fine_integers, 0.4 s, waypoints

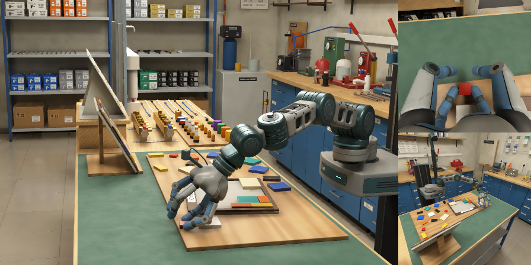R 779 379 44, 64 -9 -77, -64 -62 -46, 50, tips 0 -35 157, 35 0 157, 0 34 157, -34 0 157. Base. Camera 1061 1698 563, -24 -95 -22, -97 24 1
77885,37938,4414,-24706,12423,-9547,5029,0,-3490,15731,3498,0,15716,0,3439,15710,-3444,0,15705,0,0,0

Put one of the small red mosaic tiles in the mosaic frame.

77887,37957,3896,-24714,12416,-9536,4068,0,-2613,15730,2797,0,15712,0,3305,15709,-3340,0,15693,0,0,2
